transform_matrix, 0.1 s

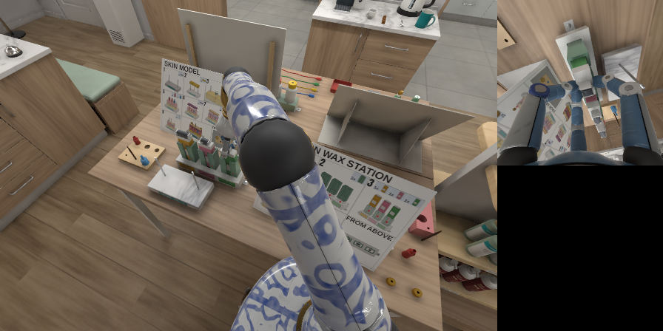R 416 439 164, -6 15 -99, -68 72 15, 14, tips 0 -11 143, 23 15 145, -6 -3 144. Base. Camera 6 180 732, 53 24 -81, 41 -91 0
matrix: -0.733 -0.677 -0.064 0.416 -0.678 0.720 0.150 0.439 -0.056 0.153 -0.987 0.164; gripper: 0.014; thumb: 0.000 -0.011 0.143; index: 0.023 0.015 0.145; middle: -0.006 -0.003 0.144
base: 0.000 0.000 0.000

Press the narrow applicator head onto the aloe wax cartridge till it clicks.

matrix: -0.733 -0.677 -0.064 0.417 -0.678 0.720 0.149 0.440 -0.055 0.153 -0.987 0.162; gripper: 0.015; thumb: 0.000 -0.012 0.143; index: 0.024 0.015 0.145; middle: -0.008 -0.003 0.145
